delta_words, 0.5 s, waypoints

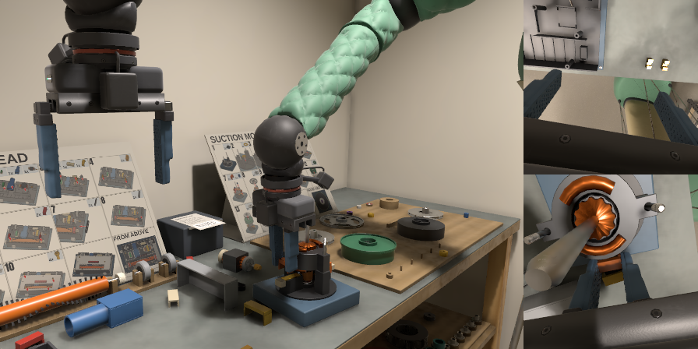R 42 292 744, 5 100 4, 62 0 -78, 25. L -164 98 488, 0 100 0, 79 0 62, 110. Base. Camera 1204, 0 18 98, 100 -1 0

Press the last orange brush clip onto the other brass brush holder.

R right 1 down 16 away 1 tipaway 0 close 25 L right 0 tipaway 0 B500500500
